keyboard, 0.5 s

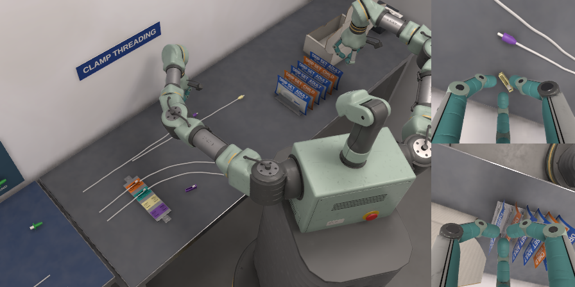R 519 1190 1281, 0 100 5, -86 2 -51, 13, tips 0 -14 133, 12 7 133, -13 8 133. L -122 1317 1167, 1 100 0, 16 0 -99, 23, tips 0 19 147, 17 -10 146, -17 -10 146. Base. Camera 1368, 1 81 59, 100 -2 0

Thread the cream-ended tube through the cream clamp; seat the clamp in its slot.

L> a12 w2 q2 x1
